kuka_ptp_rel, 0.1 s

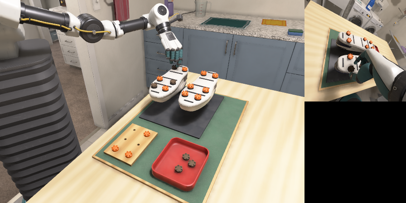R joints 60 -9 31 -41 -93 92, 637 -245 1026, 0 0 -100, 7 -100 0, 18, tips 15 23 124, 15 70 125, 7 43 74, -10 40 66, -22 39 60. Torso joints 453. Base. Camera 151 -1042 1445, 35 75 -56, 90 -44 -4

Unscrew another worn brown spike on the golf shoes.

PTP_REL {A1 0.02, A2 0.02, A3 -0.48, A4 0.02, A5 0.35, A6 0.29}
GRIP(18.3)
